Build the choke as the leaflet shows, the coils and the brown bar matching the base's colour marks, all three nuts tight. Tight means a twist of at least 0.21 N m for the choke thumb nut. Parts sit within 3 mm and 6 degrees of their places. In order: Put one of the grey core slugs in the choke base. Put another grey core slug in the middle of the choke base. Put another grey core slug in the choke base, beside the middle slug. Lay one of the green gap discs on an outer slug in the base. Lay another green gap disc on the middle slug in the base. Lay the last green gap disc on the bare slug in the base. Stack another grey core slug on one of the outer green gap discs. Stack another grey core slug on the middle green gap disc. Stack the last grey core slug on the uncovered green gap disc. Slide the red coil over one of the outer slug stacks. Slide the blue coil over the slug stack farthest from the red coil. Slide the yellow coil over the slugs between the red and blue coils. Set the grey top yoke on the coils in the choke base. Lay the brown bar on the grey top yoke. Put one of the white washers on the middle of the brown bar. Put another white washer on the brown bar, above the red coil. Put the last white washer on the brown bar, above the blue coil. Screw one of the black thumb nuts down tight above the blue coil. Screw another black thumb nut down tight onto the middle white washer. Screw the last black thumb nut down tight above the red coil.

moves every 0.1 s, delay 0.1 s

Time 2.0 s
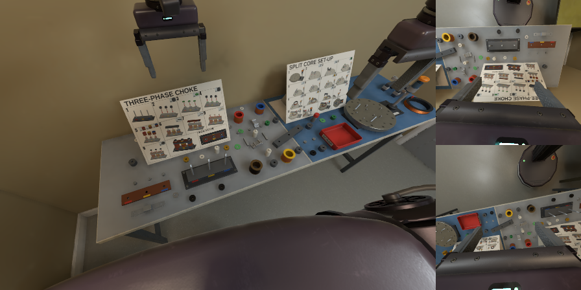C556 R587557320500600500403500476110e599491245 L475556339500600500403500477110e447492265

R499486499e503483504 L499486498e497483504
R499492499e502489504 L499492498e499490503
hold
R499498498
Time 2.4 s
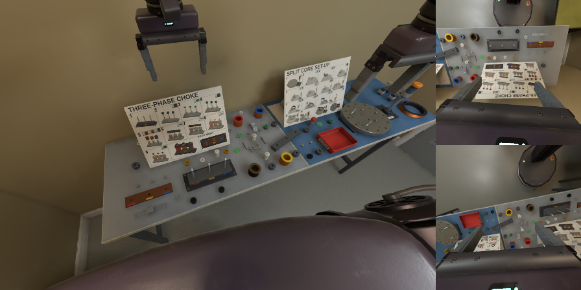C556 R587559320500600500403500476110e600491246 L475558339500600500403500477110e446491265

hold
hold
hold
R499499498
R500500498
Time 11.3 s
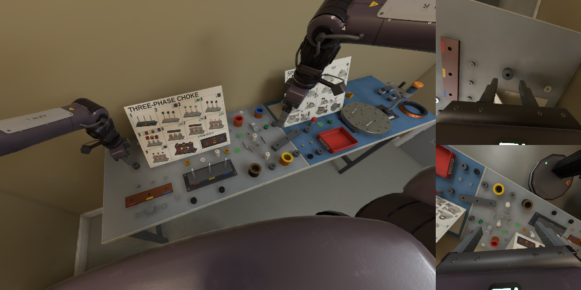C556 R560602347500600500439500421110e604517288 L400659336500600500452500588043e392550272

hold
L500499497
L501498497
hold
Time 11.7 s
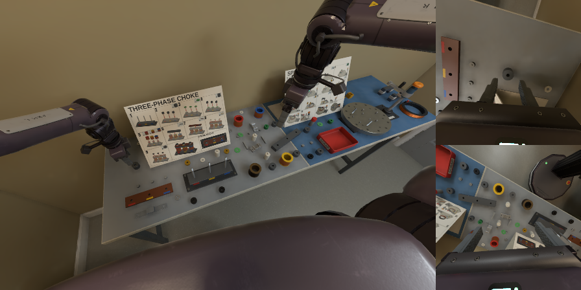C556 R560602347500600500439500421110e604517287 L400659336500600500452500588043e392550271

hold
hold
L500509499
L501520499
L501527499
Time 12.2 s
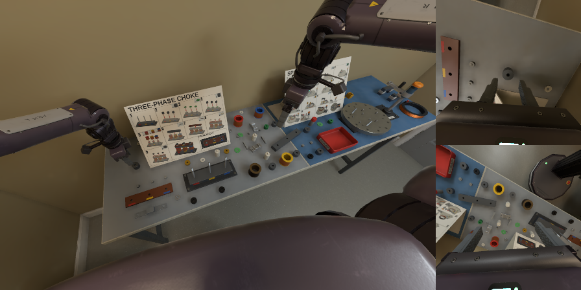C556 R560602347500600500439500421110e604517288 L400659336500600500452500588043e392551272

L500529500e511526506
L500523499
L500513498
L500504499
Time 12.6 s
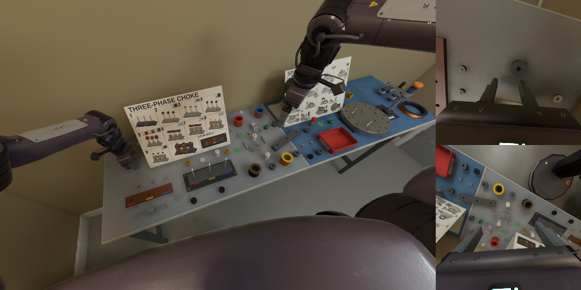C556 R560602347500600500439500421110e604517287 L400672336500600500452500588043e395560274

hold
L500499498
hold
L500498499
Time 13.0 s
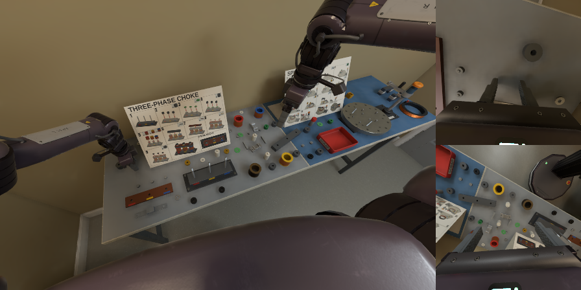C556 R560602347500600500439500421110e604517288 L400673336500600500452500588043e396560274

L500490499
L500479498
L498467498500501500500
L496460498500502500500
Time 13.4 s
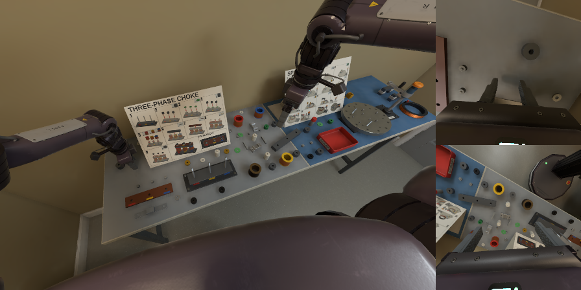C556 R560602347500600500439500421110e604517287 L400669336500600500452500588043e394558273

L488467499500505500500
L477481499500509500500
L468496499499512500500
L464505500500514500500
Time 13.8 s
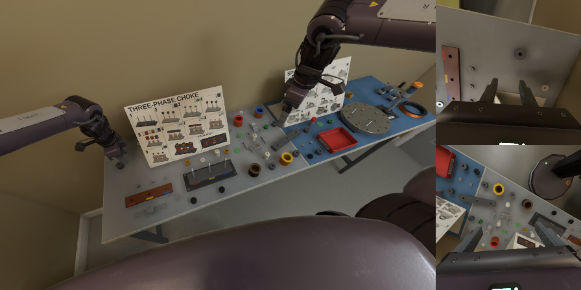C556 R560602347500600500439500421110e604517288 L394656336500600500459500591043e390550270

L470508499500512500500
L479507498500508500500
L490503499
hold
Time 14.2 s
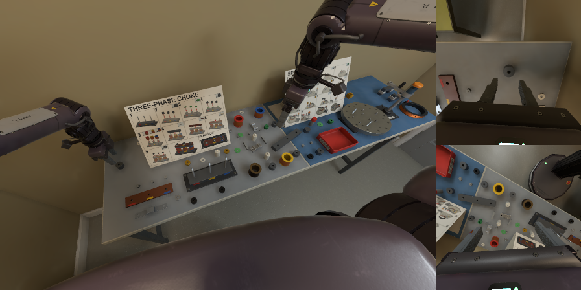C556 R560602347500600500439500421110e605517287 L382659336500600500476500597043e391552270

hold
hold
L500509498
L500519498500501500500
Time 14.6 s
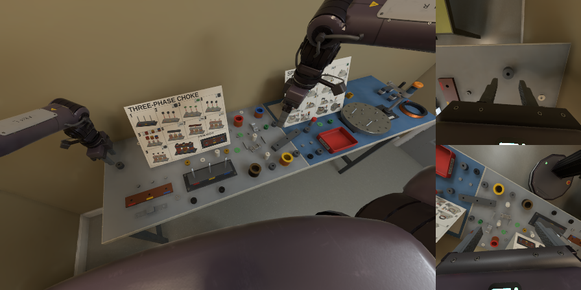C556 R560602347500600500439500421110e604517288 L381659337500600500476500597043e391552271

L501527498
L501529499
L500522499
L501512498
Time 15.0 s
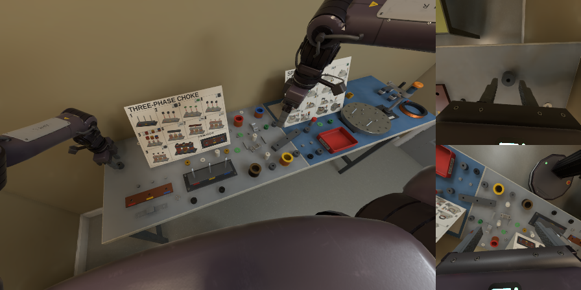C556 R560602347500600500439500421110e604517288 L381670337500600500477500597043e395560273

L501504498
hold
hold
hold
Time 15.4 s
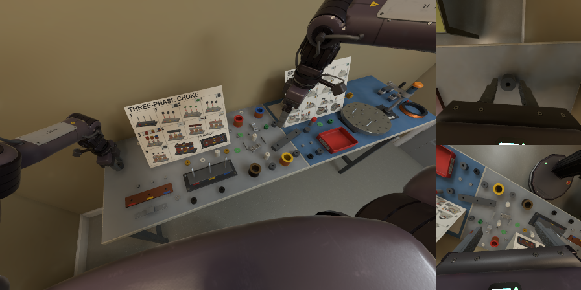C556 R560602347500600500439500421110e604517287 L381673337500600500477500597043e396563274

L500499498500500500477
hold
hold
hold
hold
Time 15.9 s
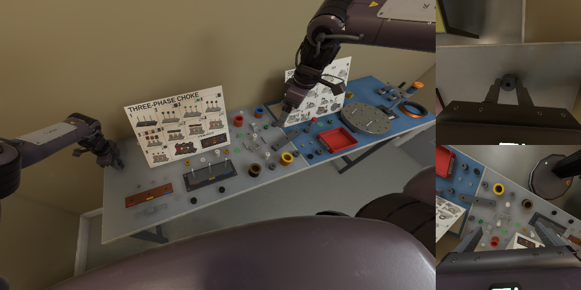C556 R560602347500600500439500421110e604517287 L381673337500600500477500597031e396562274

hold
L500497498
L500487498
L500474498
L501460498
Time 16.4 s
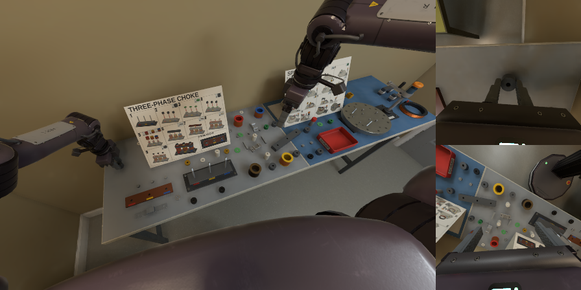C556 R560602347500600500439500421110e604517287 L381671336500600500477500597030e395561273

L504451497500499500500
L517455495
L532466493500499500500
L543478491
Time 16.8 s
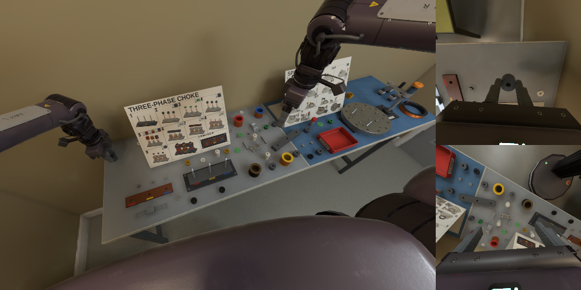C556 R560602347500600500439500421110e605517288 L385653336500600501476500597030e389549268

L549486490499498500500
L552490490
L552490490500498500500e508495508
L552490489e509495509
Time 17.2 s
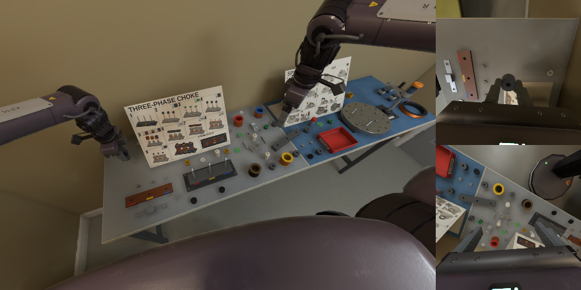C556 R560602347500600500439500421110e604517288 L402646333500600500474500597030e387545267

L552490489500499499500e512498512
L551490489500498499500e514498514
L551490490
L551491490500498500500
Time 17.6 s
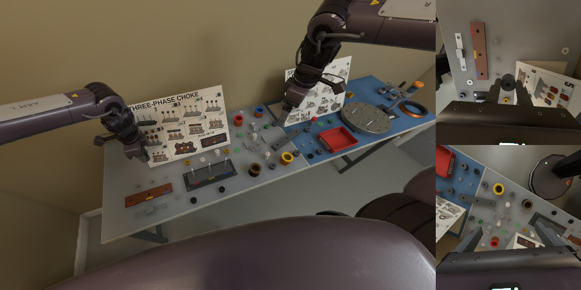C556 R560601347500600500439500421110e604516288 L426641328500600500472500596030e391542270

L552491490e523495519
L551490490500498500500e526489519
L550490489e529492519
L550490489500499499500e531493518
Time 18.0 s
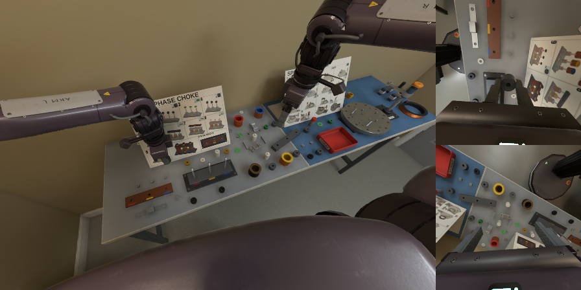C556 R560602347500600500439500421110e604517288 L449638324500600501469499595030e400540278

L548490490500498499500e532489516
L538492491e529493513
L527494493e521499509
L513497496e512501505
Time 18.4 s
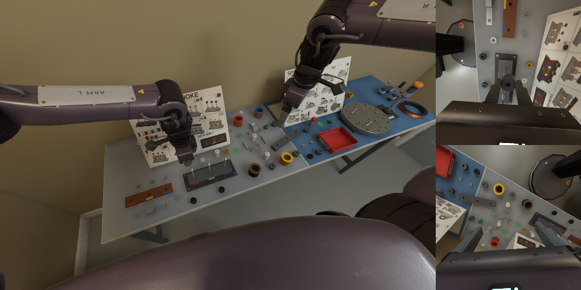C556 R560602347500600500439500421110e604517288 L472634320500600500467500594030e413536285

hold
L498499499
hold
hold
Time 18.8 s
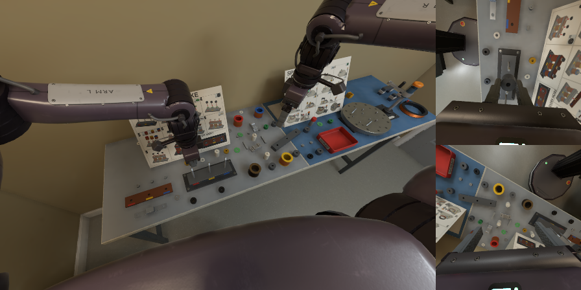C556 R560601347500600500439500421110e604517288 L476633319500600500467500594030e415536286

hold
L497504498500499500500
L493510497
L491514497500500500500
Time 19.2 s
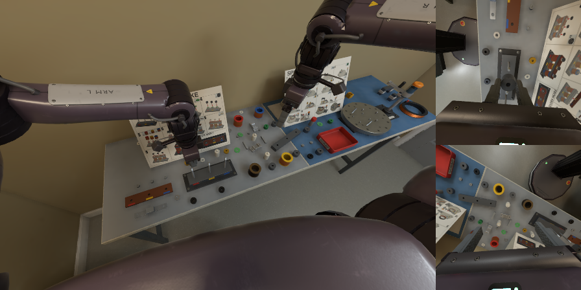C556 R560602347500600500439500421110e604517288 L475634319500600500466500594030e415537286

L493515497
L496512497
L499508498
L500506499
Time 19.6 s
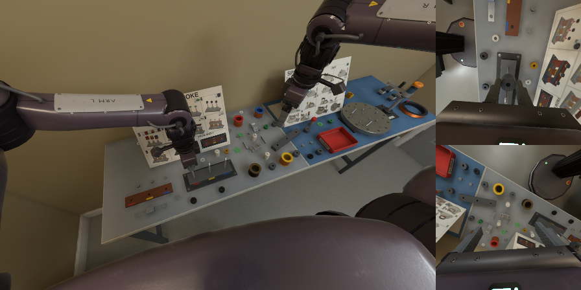C556 R560601347500600500439500421110e604517288 L473640318500600500466500594030e414540285

L500508499
L499515499
L499524499
L499533498
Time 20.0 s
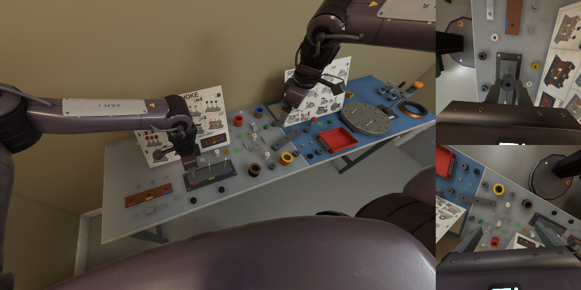C556 R560602347500600500439500421110e604517288 L473645319500600500466500594030e414543286

L499537499e510519504
L500533499
L499525499
L499515499
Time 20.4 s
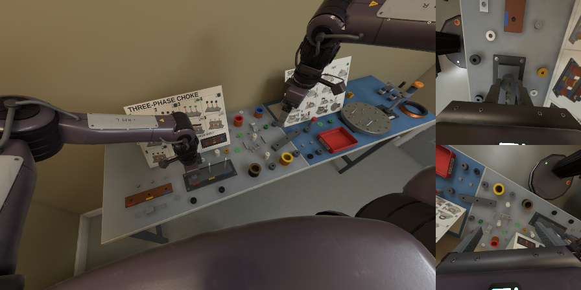C556 R560601347500600500439500421110e604517287 L473661318500600500466500594030e418552288

L499507499500500500511
hold
hold
hold
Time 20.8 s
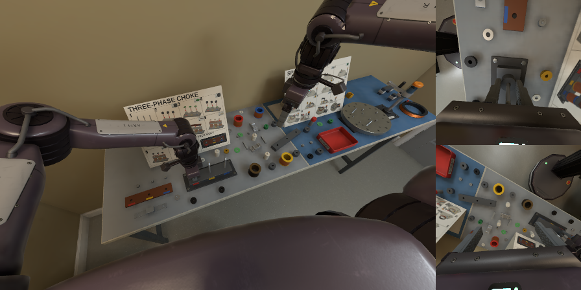C556 R560601347500600500439500421110e604517288 L473665319500600500466500594034e419555288

hold
L500499498
hold
hold
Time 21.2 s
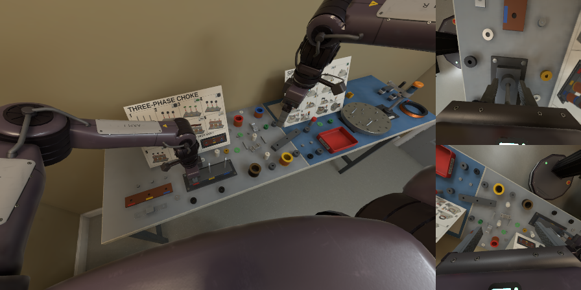C556 R560601347500600500439500421110e604517288 L473665319500600500466500594041e419555288

hold
hold
hold
L498499499
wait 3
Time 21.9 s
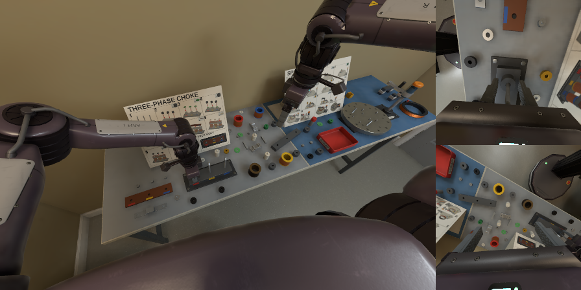C556 R560601347500600500439500421110e604517288 L472665319500600500466500594041e419554288

L499491499
L499481499
L499470498
L500462498
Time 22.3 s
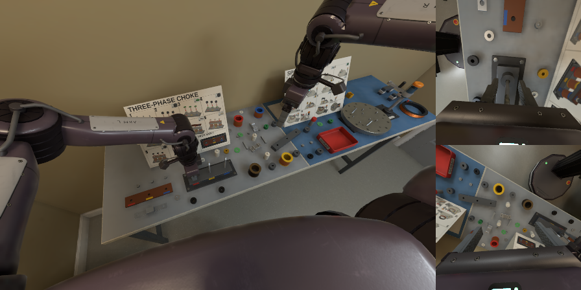C556 R560601347500600500439500421110e604517288 L472661319500600500466500594041e418552287

L499459498e493476497
L499461498500500500503e496477497
L499469499e496483497
L500479499e498489498
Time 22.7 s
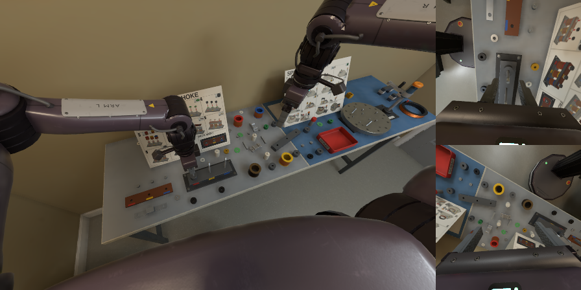C556 R560602347500600500439500421110e604517288 L472642319500600500466500594041e414542286

L499490499
hold
hold
hold
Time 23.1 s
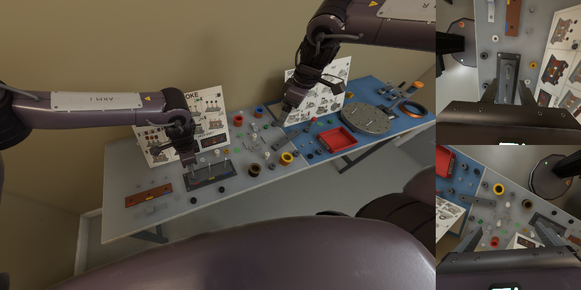C556 R560601347500600500439500421110e604517288 L472638319500600500466500594042e413539285

hold
hold
B500499500
B500495501
B500490501
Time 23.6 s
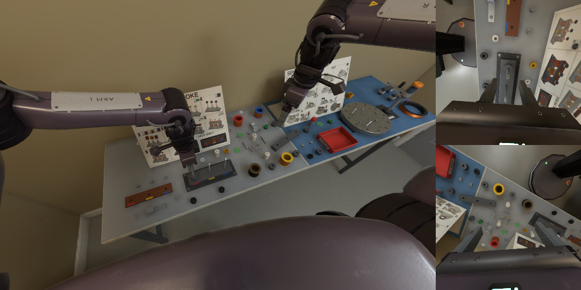C556 R560601347500600500439500421110e604517288 L472639319500600500466500594044e414539285

L501499499 B500485502
B500480502
B500474503
B500470503
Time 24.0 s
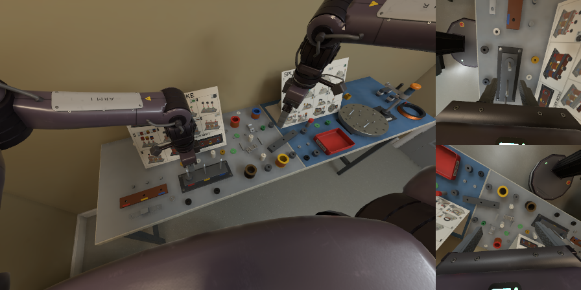C556 R560601347500600500439500421110e603517287 L473639319500600500466500594044e413539285

B499466504
B499462504
B500458505
B500455505
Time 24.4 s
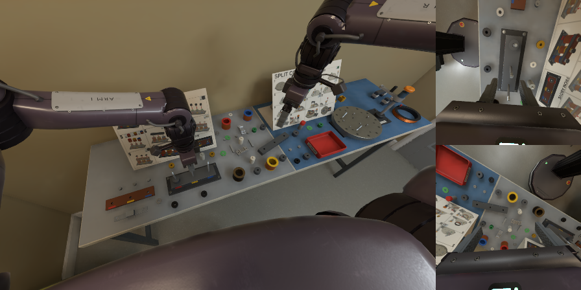C556 R560601347500600500439500421110e602517287 L473638319500600500466500594044e412539285

B500451505
B500448506
B500446506
B499444506
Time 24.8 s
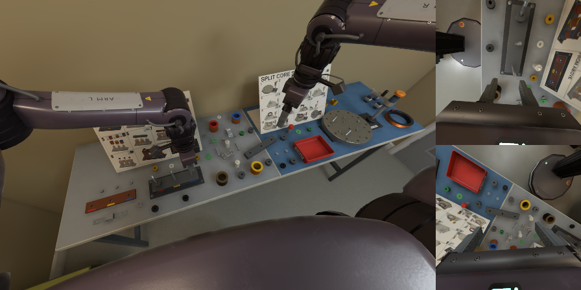C556 R560601347500600500439500421110e601517287 L473639319500600500466500594044e411539285

B499443506
B500442507
B500441507
B500441507
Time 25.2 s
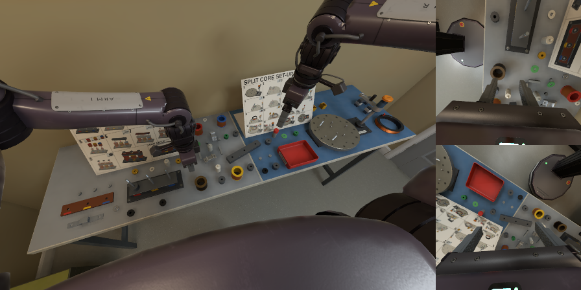C556 R560601347500600500439500421110e601517287 L473638319500600500466500594044e410539285

B500442506
B500442506
B499443506
B499445506
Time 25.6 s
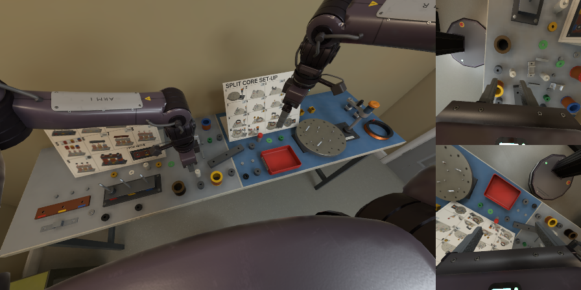C556 R560602347500600500439500421110e601517287 L472639319500600500466500594044e410539285

B500448506
B500450506
B500453506
B500456505
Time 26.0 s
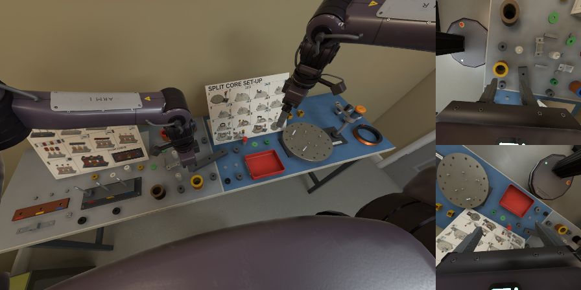C556 R560601347500600500439500421110e601517287 L472638319500600500466500594044e410539285

B500460504
B499464504
B499468504
B500472503
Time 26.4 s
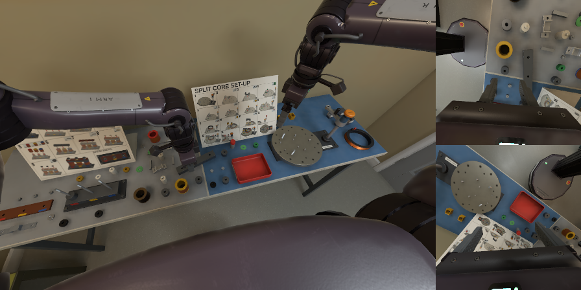C556 R560602346499600500439500421110e601517287 L472639318500600500466500594044e411539285

B500477503
B500483502
B500488501
B500492501
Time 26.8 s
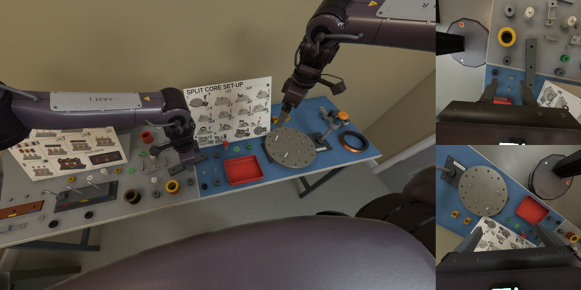C556 R559602347499600500439500421110e603517288 L472638319500600500466500594044e412539285

hold
hold
L500500498
L507506497
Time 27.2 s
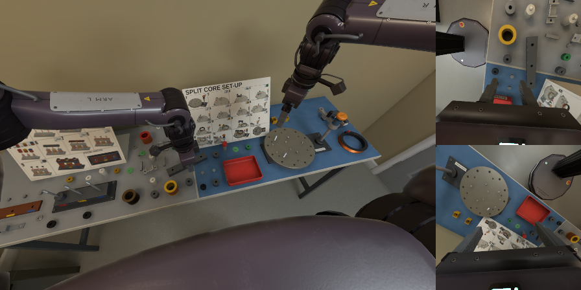C556 R560601347500600500439500421110e603517288 L472638318500600500466500594044e413539285

L517513496500499500500
L527521495
L534527493500499500500
L536529492
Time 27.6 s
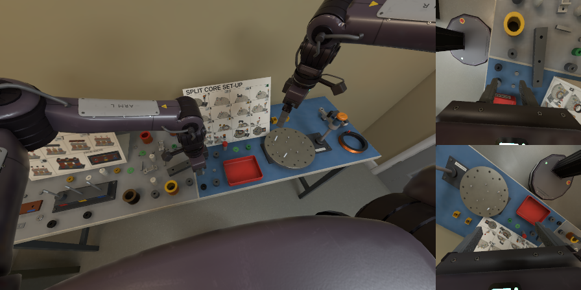C556 R560602347500600500439500421110e604517288 L482646317500600500465500594044e420543288

L534528491501499500500
L526522493
L518515495500499499500
L509507497500499499500
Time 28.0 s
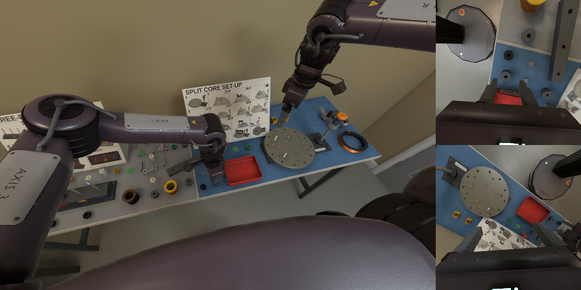C556 R560601347500600500439500421110e603517288 L495657314500600500464500593044e433553291

hold
hold
hold
L500509498e505502500
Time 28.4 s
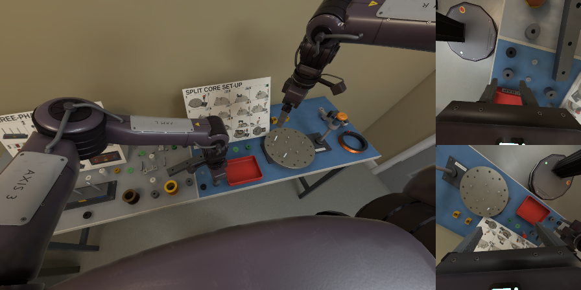C556 R560601347500600500439500421110e603517288 L497659314500600500463500593044e435555291

L501519498
L501526499
L500529499
L499522499
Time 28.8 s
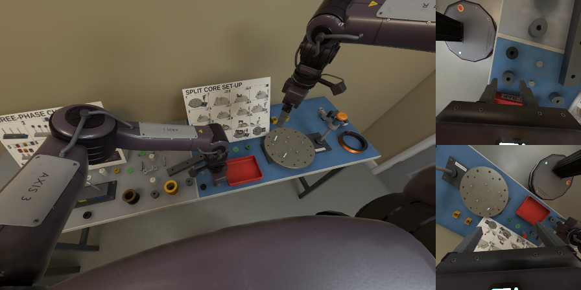C556 R560602347500600500439500421110e603517288 L497668314500600499463500593044e437559291

L499513499
hold
hold
hold
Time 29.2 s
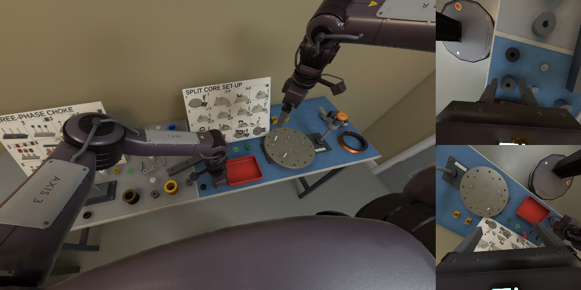C556 R560602347500600500439500421110e603517288 L497673314500600500463500593044e439563291

hold
L499500499500500500477
hold
L500499498
hold
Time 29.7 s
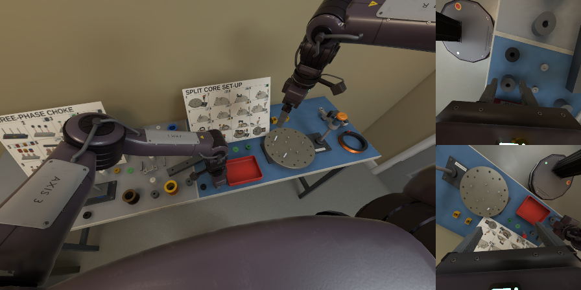C556 R560602347500600500439500421110e603517288 L497673314500600500463500593044e439563291

hold
hold
L499498499
L499488499
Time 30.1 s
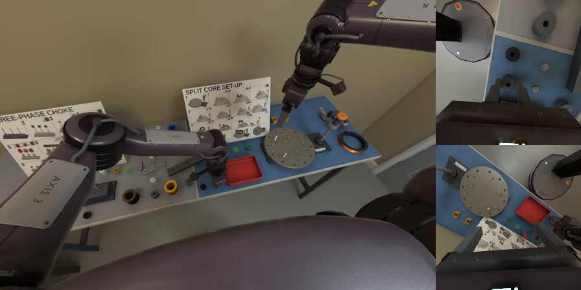C556 R560602347500600500439500421110e603517288 L497673314500600500463500593030e439563291

L499475499
L499462498
L496453498e489472502
L484457497e480471499
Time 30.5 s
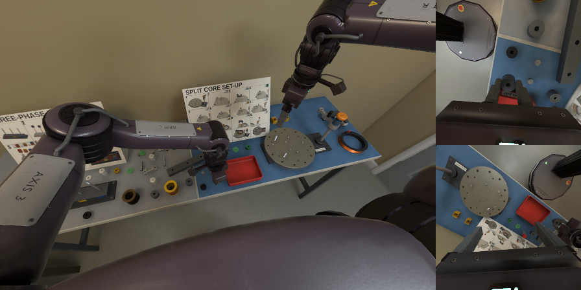C556 R560602347500600500439500421110e603517288 L497661314500600500463500593030e436558291

Re498501503 L470466496500501500500e471476496
L458479495e462482492
Re497498502 L451489494500502500500
L449494494e460491485
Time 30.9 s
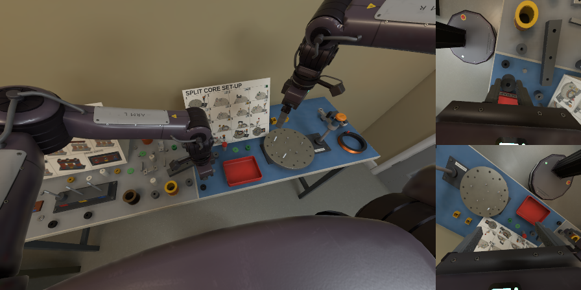C556 R560603347499600500439500421110e603518288 L482649313500600500465500593030e422548289

L448494494500501500500e462490482
L449492494500502500500
L449494493
L449493494500501500500
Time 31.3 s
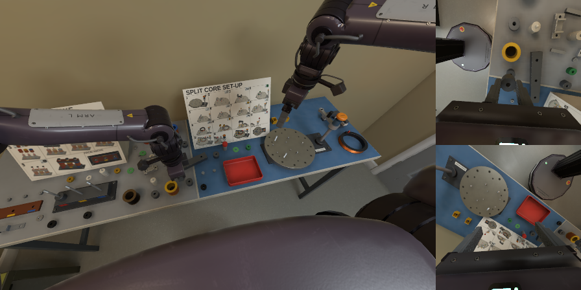C556 R560602347500600500439500421110e604517288 L460646310500600500467500594030e404542281

L449494494500502500500
L448493494e472491471
L448493494500501501500e475492471
L449493494500502501500e477494470
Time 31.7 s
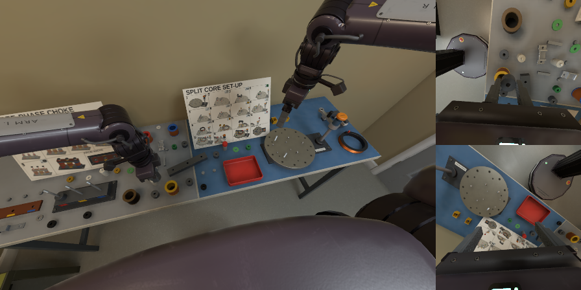C556 R560602347500600500439500421110e604517288 L437643309500600500469500595030e389539267

L449493493e480495470
L449493494500501500500e482497470
L449493494500502500500e485499472
L449493494e487504474
